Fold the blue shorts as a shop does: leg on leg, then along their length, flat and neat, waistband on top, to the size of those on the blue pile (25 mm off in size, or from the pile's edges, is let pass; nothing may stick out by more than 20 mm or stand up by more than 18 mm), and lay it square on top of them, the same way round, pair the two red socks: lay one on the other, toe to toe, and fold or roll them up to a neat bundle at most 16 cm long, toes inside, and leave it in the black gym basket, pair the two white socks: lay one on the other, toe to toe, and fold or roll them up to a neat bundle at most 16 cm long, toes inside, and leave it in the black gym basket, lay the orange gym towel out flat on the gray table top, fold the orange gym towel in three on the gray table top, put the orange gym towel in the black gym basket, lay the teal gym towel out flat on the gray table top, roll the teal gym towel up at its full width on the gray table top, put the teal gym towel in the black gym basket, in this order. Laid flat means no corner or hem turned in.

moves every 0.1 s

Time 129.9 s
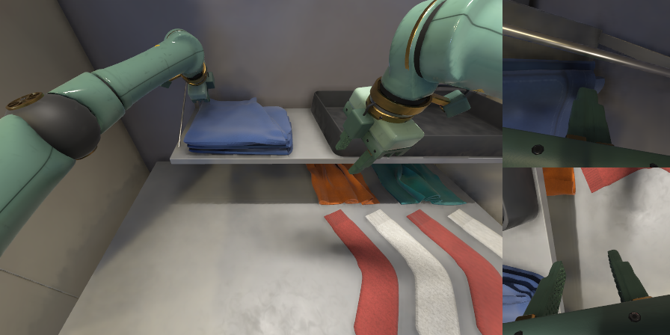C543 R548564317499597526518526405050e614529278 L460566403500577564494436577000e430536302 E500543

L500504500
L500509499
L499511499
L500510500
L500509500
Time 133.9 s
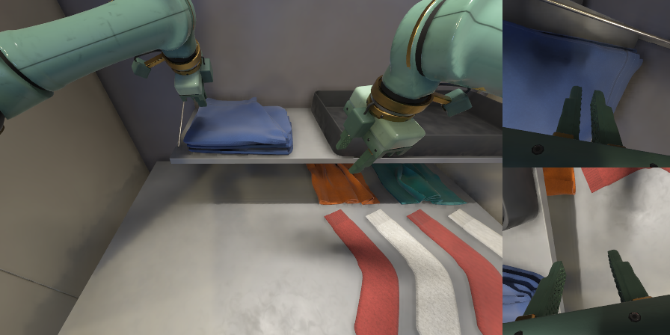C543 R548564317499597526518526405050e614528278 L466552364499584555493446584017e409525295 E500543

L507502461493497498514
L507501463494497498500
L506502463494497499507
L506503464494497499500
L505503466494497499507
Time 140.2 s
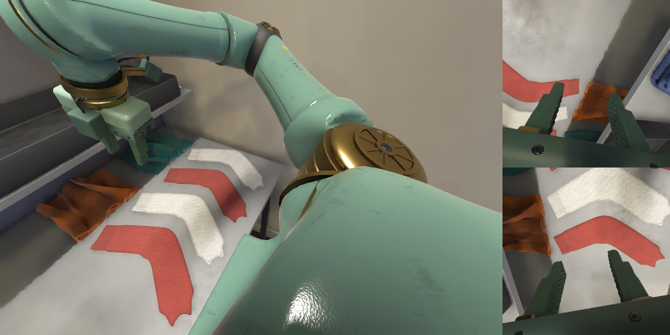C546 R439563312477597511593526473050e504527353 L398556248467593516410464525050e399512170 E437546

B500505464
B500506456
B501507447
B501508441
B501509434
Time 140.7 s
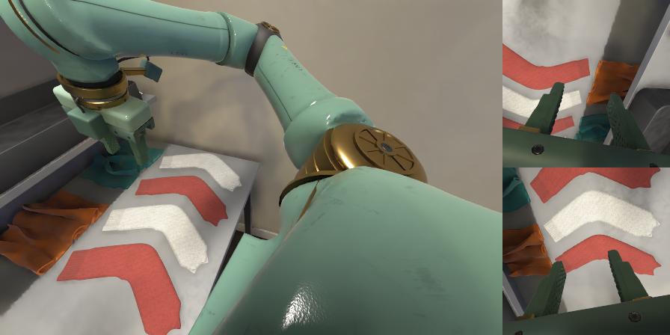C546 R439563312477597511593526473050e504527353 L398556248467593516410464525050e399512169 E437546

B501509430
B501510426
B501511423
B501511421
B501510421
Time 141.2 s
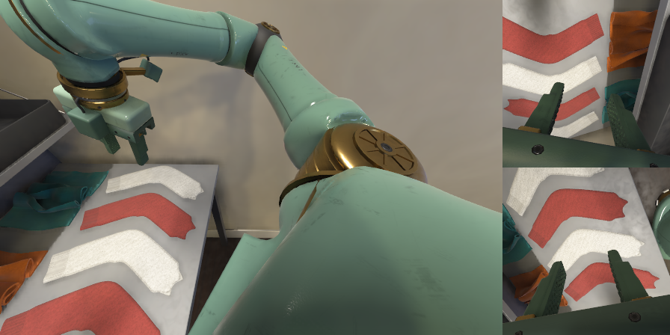C546 R439563312477597511593526473050e504527353 L398556248467593516410464525050e399512170 E437546

B501510422
B501510423
B501510427
B501509431
B501508436
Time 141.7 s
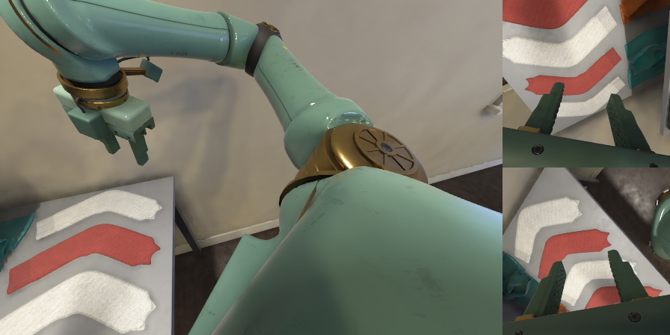C546 R439563312477597511593526473050e504527353 L398556248467593516410464525050e399512170 E437546

B500508442
B500507449
B500506458
B500504467
B501503476
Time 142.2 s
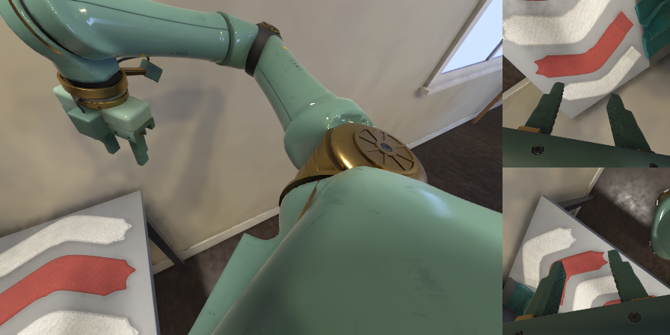C546 R439563312477597511593526473050e504527353 L398556248467593516410464525050e399512170 E437546

B500502486
B500501494
hold
hold
hold
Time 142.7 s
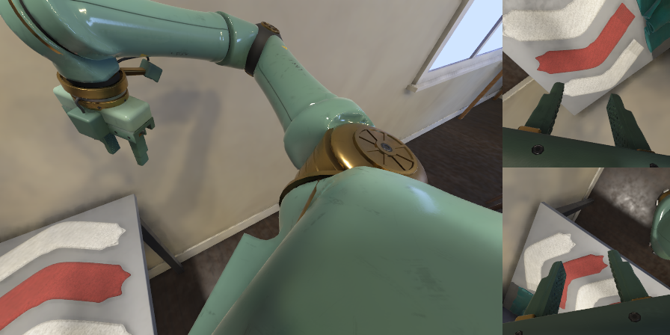C546 R439563312477597511593526473050e504527353 L398556248467593516410464525050e399512170 E437546

hold
hold
E503500
E517501
E542504
E573508
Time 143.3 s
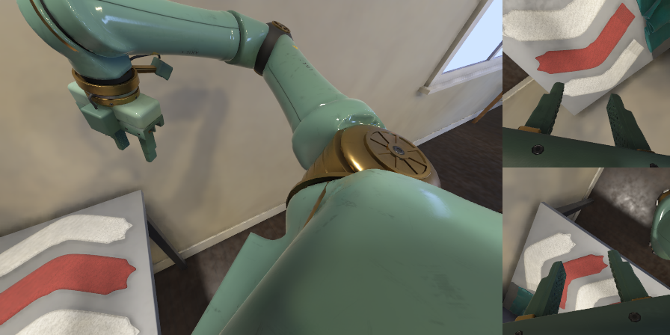C546 R445562316477597513591526467050e512527352 L400556255468593518412464531050e395512176 E441546

E604511
E630514
E647516
E654517
E651516
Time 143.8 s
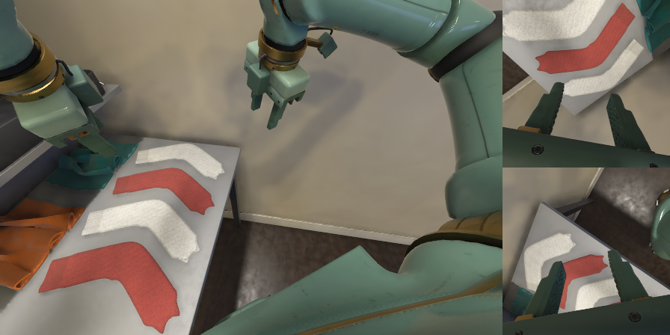C551 R514561330491597524549526417050e589525315 L441554312487593535452464580050e387510254 E480550

E639515
E617512
E589509
E555506
hold
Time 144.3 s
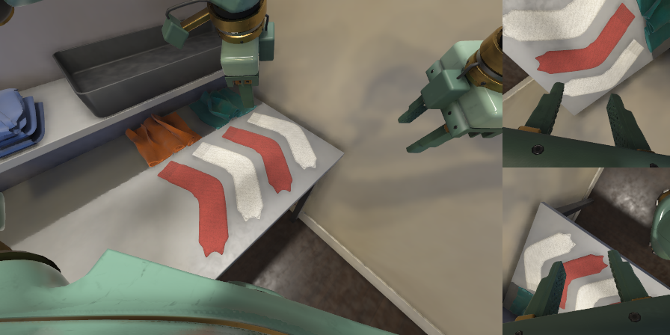C554 R571559303506597525492526404050e624524248 L500552330509593536506464593050e423508313 E515554

hold
hold
hold
hold
hold
R495503502499499500500 L500504503500497498500
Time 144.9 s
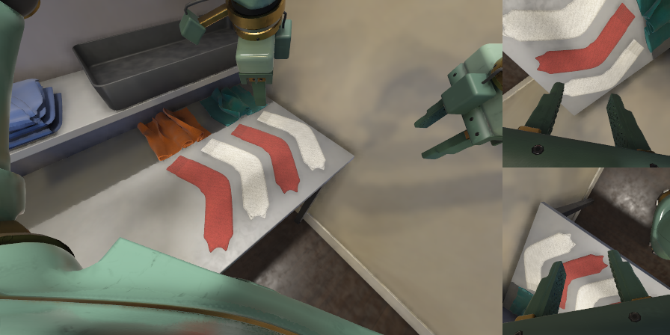C555 R573559300507597525489525404050e624524244 L504552330511593536509464593050e426508316 E517554

R490507504 L500509508499494497500
R488509506498499500500 L499513511499493496500
R487510507498498501500 L500513511499492496497
R485511507498498501500 L500514511499492496500
R485512507498498501497 L500516512499491495500
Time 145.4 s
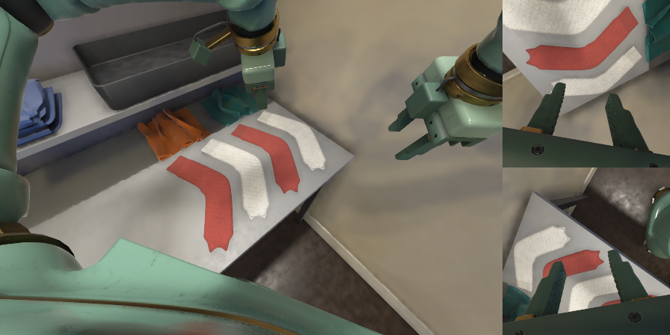C555 R566565304505598521492521403050e621525251 L504560336512593535492466594047e425513318 E517554

R484513508497498500500 L499517514499490494500
R484514508497498500500 L498517515499489494500
R483515509497498501500 L498519516498489494500
R483517509497497501500 L499520517498488493500
R483518509497497501500 L498521518499488493497
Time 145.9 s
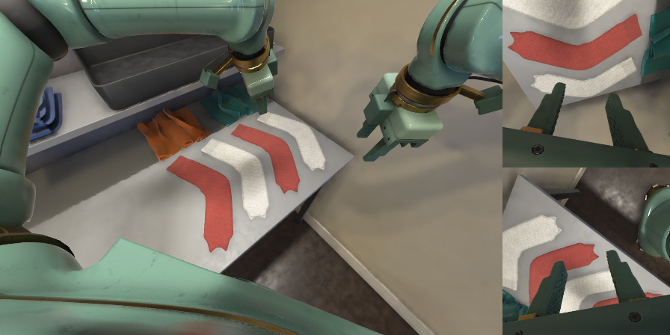C555 R557574309504599515496515401047e614529260 L503571346516592535468471590047e423522319 E517554

R483518510497497501497 L497521519499487493500
R482520509497497501500 L497523519499487492500
R483521509497497501500 L497524519498487492500
R484521509497497501500 L496524520498486492500
R484522510497497501500 L496524520499486492500
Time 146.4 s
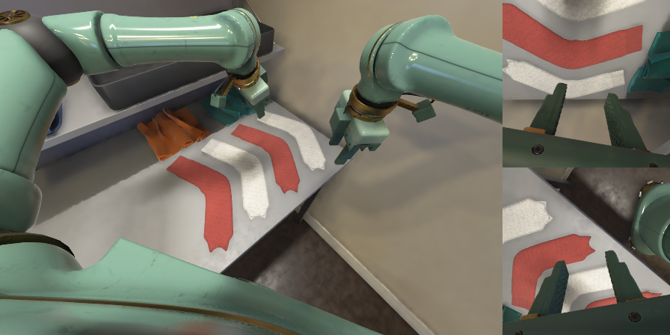C555 R548585315502600508502508400044e606537268 L502584357520591537442481579044e420531320 E517554

R484523509496497501500 L496524521499486492497
R485523509496497501497e484519511 L495525521498485492500
R486523509497497501500e484520510 L495525521498485492500
R487523508497497500500e483520509 L495525521499486492500
R487524508498498500500e484518507 L495524521499486492500
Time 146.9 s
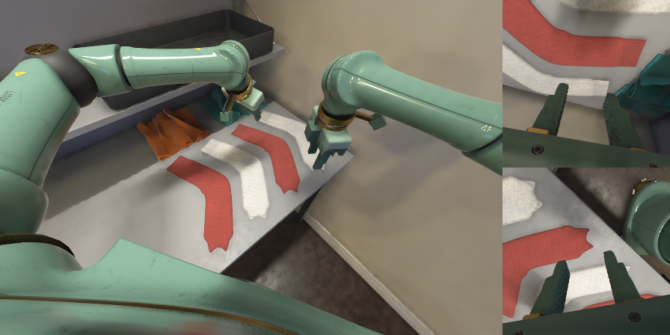C555 R540599320500600501507500400041e597547275 L499598369523589539420494560041e420541320 E517554

R488524509499499501500 L494524521499487493500
R489525509 L494524520499491495500
R490525510 L493524521
R490525511 L492523521500499499500
R491524511 L491522521
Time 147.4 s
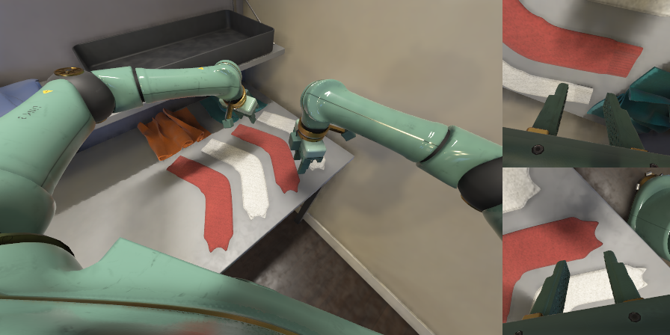C555 R534613326500600499508499400041e588556277 L495612381523589540414500551041e422550320 E517554

R493523509 L491521520
R494523508 L492521519
R495523506 L492521517501500500500
R497522504 L493519516
R498520503 L495518514
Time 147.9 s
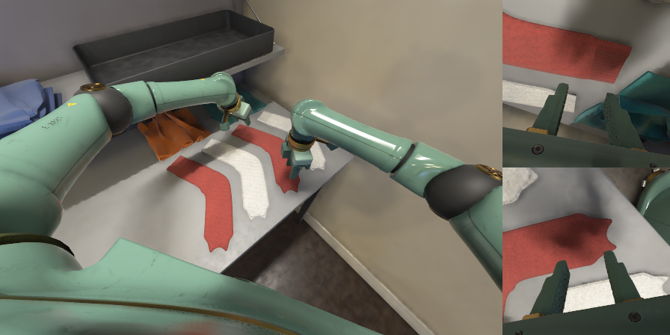C555 R531626330500600500508500400041e581564278 L490624391523589540414500551041e427557319 E517554

R499518502 L497518511
R500517500 L498518509
R500516500 L498518507
R500515499 L499515506
R500513499 L499514504
